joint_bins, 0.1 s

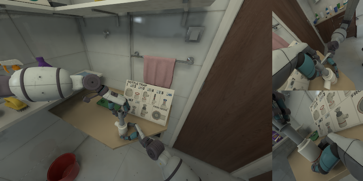R joints 34 25 -45 109 -143 22 -114, 573 154 26, -3 95 -31, 100 3 0, 58, tips 23 19 153, 30 97 155, 7 98 155. L joints 125 64 -109 120 113 -45 -37, 576 160 218, -2 -6 -100, -17 98 -6, 23, tips 22 -35 153, 34 -78 155, 9 -77 154. Torso joints 463. Base. Camera 211 12 660, 81 11 -57, 14 -99 0

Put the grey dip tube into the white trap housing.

128 128 128 128 128 128 128 93 128 128 128 128 128 128 128 128 128 127 127 124 128 127 132 126 16 128 128 128 128 128 128 128 128 128 128 128 128 128
